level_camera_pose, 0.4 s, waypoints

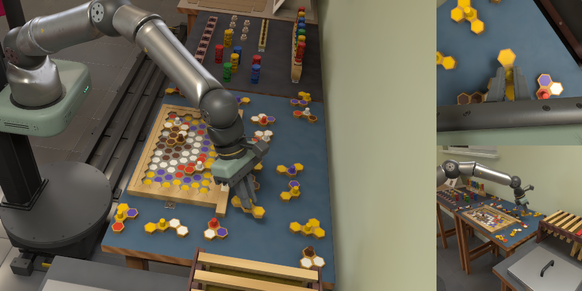R 111 702 610, 35 90 -28, -63 0 -78, 11. Base. Camera 779, 4 67 74, 100 -6 0
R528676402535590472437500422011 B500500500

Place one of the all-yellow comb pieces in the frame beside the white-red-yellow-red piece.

R518676410510590457402500478000
